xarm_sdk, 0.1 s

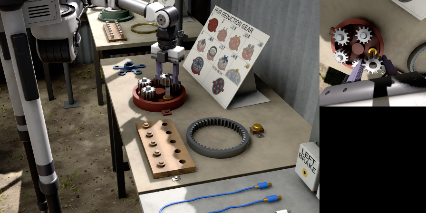R 614 -9 114, 0 0 -100, 50 -87 0, 53. Base. Camera -15 -1110 726, 41 76 -50, 88 -48 -1
arm.set_servo_cartesian([614.2, -9.5, 114.2, 179.9, -0.1, 30.0])
arm.set_gripper_position(409)
base.move(0.0, 0.0, 0.0)

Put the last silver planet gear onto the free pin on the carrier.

arm.set_servo_cartesian([614.6, -9.6, 112.3, 179.9, -0.1, 30.1])
arm.set_gripper_position(316)
base.move(0.0, 0.1, 0.0)
